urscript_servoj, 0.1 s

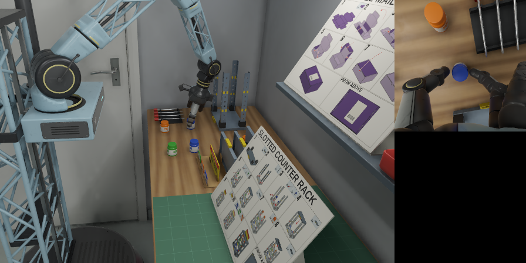R joints -23 47 10 104 5 40 -50, 552 345 848, -26 6 -96, 26 97 -1, 45, tips 0 -37 175, 30 123 158, 0 32 177, -30 121 161. Torso joints 547. Base. Camera 349 -1068 1509, 15 88 -45, 99 -15 3
servoj([-0.3930, 0.8246, 0.1722, 1.8234, 0.0946, 0.7045, -0.8642])
rq_move(180)
set_thumb([0.000, -0.037, 0.175])
set_index([0.030, 0.123, 0.158])
set_middle([0.000, 0.032, 0.177])
set_ring([-0.030, 0.121, 0.161])
set_torso([0.547])
set_base([0.000, 0.000, 0.0000])

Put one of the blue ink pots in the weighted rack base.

servoj([-0.3930, 0.8331, 0.1722, 1.8236, 0.0935, 0.6924, -0.8651])
rq_move(178)
set_index([0.030, 0.125, 0.157])
set_middle([0.000, 0.033, 0.178])
set_ring([-0.030, 0.125, 0.157])
set_base([0.000, 0.000, 0.0001])
